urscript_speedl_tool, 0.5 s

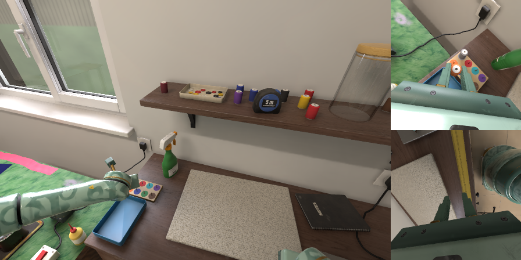R 199 541 137, 6 97 23, -29 24 -92, 29. L -276 572 463, -22 73 64, 94 0 34, 23. Base. Head 18 34. Camera 1476, 0 56 83, 100 0 0

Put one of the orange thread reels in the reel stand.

speedl(in_tool([0.000, 0.000, 0.000, 0.00, 0.00, 0.00]), a=5) # right
rq_move(188) # right
speedl(in_tool([0.027, -0.001, 0.030, 0.01, 0.00, -0.01]), a=5) # left
rq_move(214) # left
set_base([0.000, 0.000, 0.000])
set_head([0.00, 0.00])
